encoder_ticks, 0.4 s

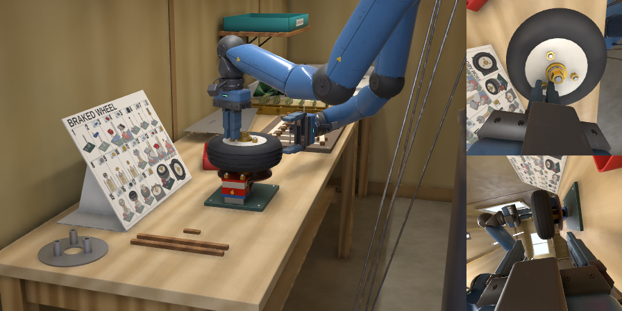R joints 48 1 64 80 -110 -28, 385 -247 128, 43 90 0, 0 0 -100, 88. L joints -30 24 82 0 -107 -90, 509 -34 178, 0 0 -100, -87 50 1, 12. Torso joints 818. Camera 179 1456 556, 21 -94 -28, -98 -21 -1
2596,2057,2771,2954,795,1735,88,1704,2324,2984,2047,832,1027,12,818

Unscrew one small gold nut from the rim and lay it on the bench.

2596,2058,2769,2954,795,1734,88,1705,2324,2984,2051,837,1597,0,818
